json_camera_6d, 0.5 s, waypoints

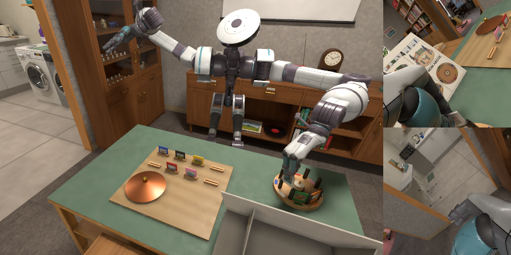R -399 -417 1002, -51 72 -47, -67 0 74, 119, tips 21 -14 152, 30 130 154, 6 130 155. L 356 173 728, -5 93 37, 81 -18 55, 0, tips 22 -47 153, 25 -65 155, 9 -56 78. Base. Camera 648, 0 -85 -53
{"right": {"position": [-0.399, -0.417, 1.002], "rotation": [-0.537, -0.689, -0.487, -0.673, 0.002, 0.740], "gripper": 0.119, "thumb": [0.021, -0.014, 0.152], "index": [0.030, 0.130, 0.154], "middle": [0.006, 0.130, 0.155]}, "left": {"position": [0.356, 0.173, 0.728], "rotation": [-0.578, -0.330, 0.746, 0.814, -0.181, 0.551], "gripper": 0.000, "thumb": [0.022, -0.047, 0.153], "index": [0.025, -0.065, 0.155], "middle": [0.009, -0.056, 0.078]}, "base": [0.000, 0.000, 0.000]}

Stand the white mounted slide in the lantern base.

{"right": {"position": [-0.399, -0.416, 1.001], "rotation": [-0.537, -0.689, -0.487, -0.673, 0.002, 0.740], "gripper": 0.119, "thumb": [0.021, -0.014, 0.152], "index": [0.030, 0.130, 0.154], "middle": [0.006, 0.130, 0.155]}, "left": {"position": [0.359, 0.200, 0.738], "rotation": [-0.585, -0.438, 0.683, 0.805, -0.212, 0.554], "gripper": 0.000, "thumb": [0.023, -0.056, 0.151], "index": [0.026, -0.057, 0.152], "middle": [0.009, -0.056, 0.078]}, "base": [0.000, 0.000, 0.000]}
